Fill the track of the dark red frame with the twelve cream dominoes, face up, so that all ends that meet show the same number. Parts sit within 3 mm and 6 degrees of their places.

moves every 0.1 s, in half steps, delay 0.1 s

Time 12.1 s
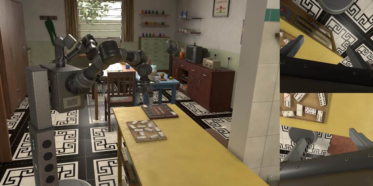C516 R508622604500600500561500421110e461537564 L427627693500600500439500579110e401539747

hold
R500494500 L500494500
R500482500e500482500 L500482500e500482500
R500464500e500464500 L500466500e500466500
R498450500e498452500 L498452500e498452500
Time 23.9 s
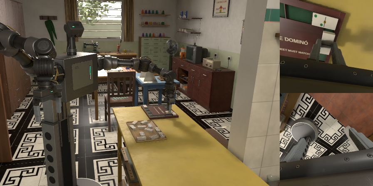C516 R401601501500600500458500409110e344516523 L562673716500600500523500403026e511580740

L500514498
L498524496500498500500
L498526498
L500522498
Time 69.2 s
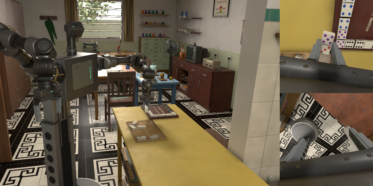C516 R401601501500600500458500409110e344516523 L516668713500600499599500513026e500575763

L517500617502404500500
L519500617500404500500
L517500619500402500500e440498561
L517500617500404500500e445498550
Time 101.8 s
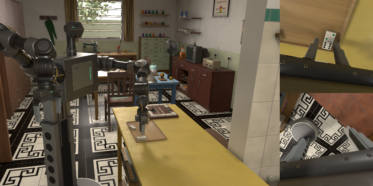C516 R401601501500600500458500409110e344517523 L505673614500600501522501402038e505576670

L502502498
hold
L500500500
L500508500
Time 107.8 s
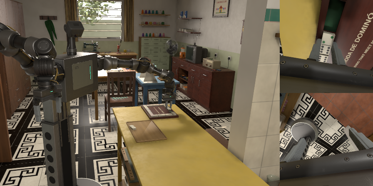C516 R401601501500600500458500409110e344516523 L566679752500600500403500477026e508584748

L500500500500500500512
hold
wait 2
L500496500
L500480500
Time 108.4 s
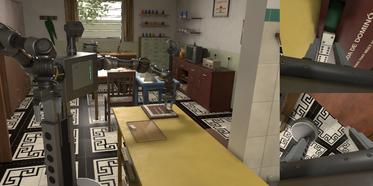C516 R401601501500600500458500409110e344516523 L566679752500600500403500477038e508584748

L498462498
L486454483
L472456463500498500500
L449468435500494500500
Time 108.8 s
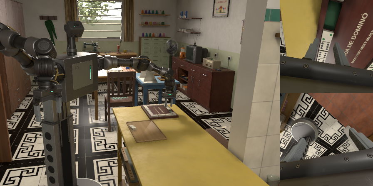C516 R401601501500600500458500409110e344516523 L565673751500600500403500477038e507579751

L430482411500492502500
L420492396500492502500
L418498390498494500500
L413500387498492500500
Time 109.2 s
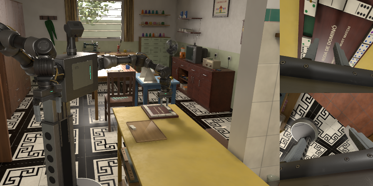C516 R401601501500600500458500409110e344516523 L552669735500600501404501473038e503574760

L413500389498492502500
L413500387500492502500e521498468
Re500502500 L415502386500492502500e525498453
L413502385500492502500e532502440
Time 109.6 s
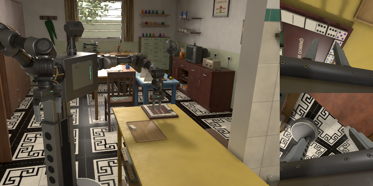C516 R401601501500600500458500409110e344516523 L534668712501600500405501468038e504574758

L413502387498492502500e533508434
L413500389498492502500e532510422
L416500390500492500500e534506404
Re500502498 L413502389500492500500e532490384
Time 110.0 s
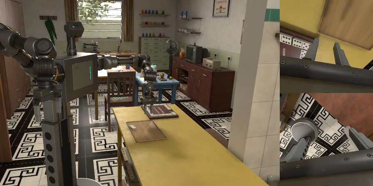C516 R401601501500600500458500409110e344516523 L517668689500600500407500462038e510575744

L415504388500492500500e526490372
L418512392500492502500e516508373
L423522398498492502500e508522374
L439524422e499526400
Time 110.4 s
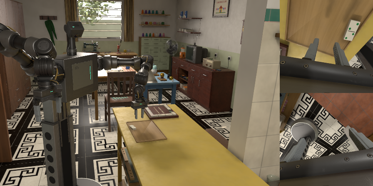C516 R401601501500600500458500409110e344517523 L499670667501600501409501457038e515575719

L458522448500496500500
L479512474
hold
hold
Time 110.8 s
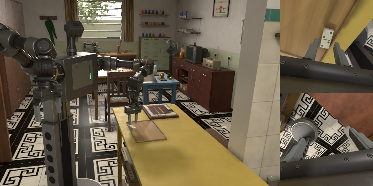C516 R401601501500600500459500409110e344517522 L490674655500600501411501455038e515579703

hold
hold
hold
L502516500
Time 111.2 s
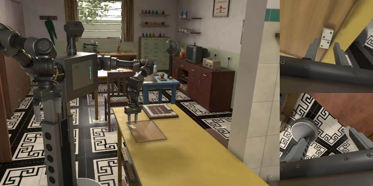C516 R401601501500600500458500409110e344517522 L490674655500600500411500455038e515579703

L502530502
L500534502
L502524500
L500516500
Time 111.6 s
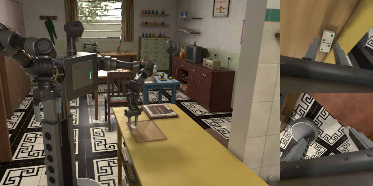C516 R401601501500600500458500409110e344517522 L490679655500600500411500455038e514583703

L500510500
hold
hold
hold
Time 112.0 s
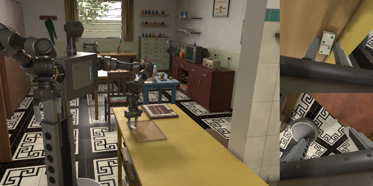C516 R401601501500600500458500409110e344517522 L490681655500600500411500455038e514585703

L500500500498500500462
hold
L500500500500500500500
hold
hold
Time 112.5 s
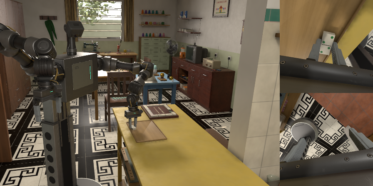C516 R401601501500600500458500409110e344517522 L490681655500600500411500455027e514585703

hold
hold
hold
L500480502
L500462504
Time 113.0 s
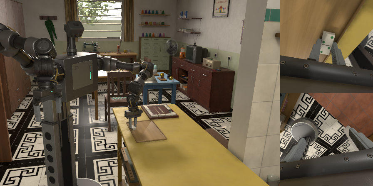C516 R401601501500600500458500409110e344517522 L490681655500600500411500455026e514585703

L514452515
L528456531500502500500
L552460557500506500500
L571468577500508502500
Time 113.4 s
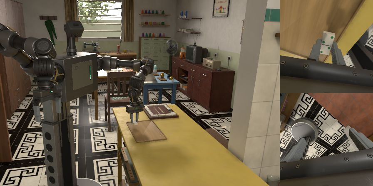C516 R401601501500600500458500409110e344517522 L494672659501600500410500456026e515578708

L584482589500508502500e492472608
L589494595500506500500
L589500595500506498500
L589500595500508498500
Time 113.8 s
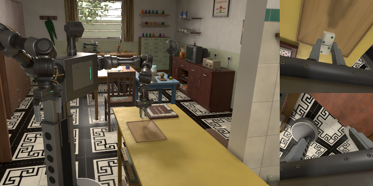C516 R401601501500600500458500409110e344517523 L511668677500600500408500460026e514573729

L589500593502508500500
L591500595502508500500
L591500595500508500500e481492548
L589500595500508498500e484488538
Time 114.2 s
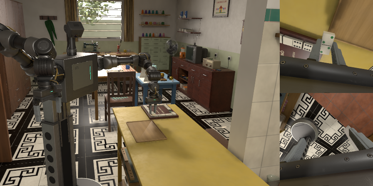C516 R401601501500600500458500409110e344517523 L530669696499600500406499465026e510573745

L589498593500508498500e487494530
L587500593502508498500e494498515
L587500593502508500500
L589498593500508500500
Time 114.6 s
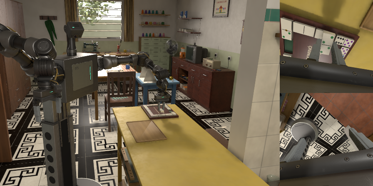C516 R401601501500600500458500409110e344517523 L548668715500600500404500471026e507572751

L584512591500508500500
L582518584502508498500
L565524565502506498500
L543522544502504498500e514540458
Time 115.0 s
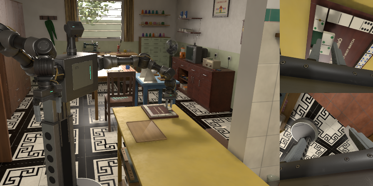C516 R401601501500600500458500409110e344517523 L565671733499600500403499476026e509574746

L522514522
hold
L500500498
hold
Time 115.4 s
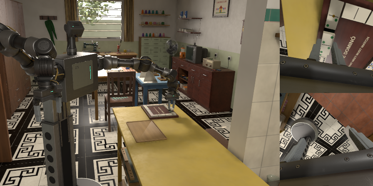C516 R401601501500600500458500409110e344516522 L569673737500600500403500477026e511580740

L500502498
L500512498
L498524498
L498528498
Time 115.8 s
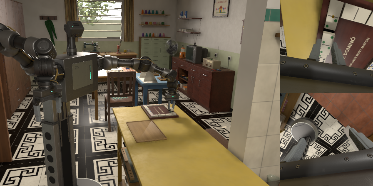C516 R401601501500600500458500409110e344517522 L569675737500600500403500477026e511580740

L500522500
L500514500
L500510500500502500500
hold
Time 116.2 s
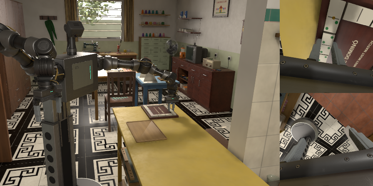C516 R401601501500600500458500409110e344517522 L569679737500600500403500477026e511584738

hold
L500500500500500500512
hold
hold
hold
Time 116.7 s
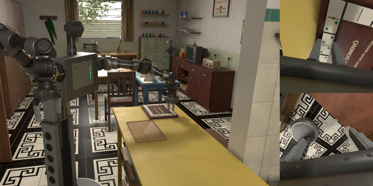C516 R401601501500600500458500409110e344517522 L569679737500600500402500478032e511584738

L498498500
L498482500
L498464500
L492444499
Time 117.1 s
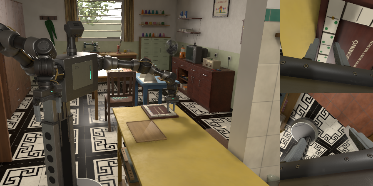C516 R401601501500600500458500409110e344517522 L569678737500600500402500478038e511583738

L482432498
L463422494
L445422490
L428426488
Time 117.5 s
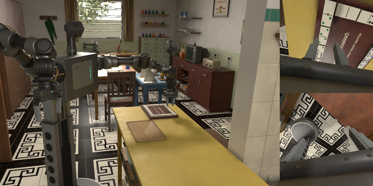C516 R401601501500600500458500409110e344517522 L565665736500600500403500478038e509573747

L422434486
L430450487
L445464490
L469482493e486484518
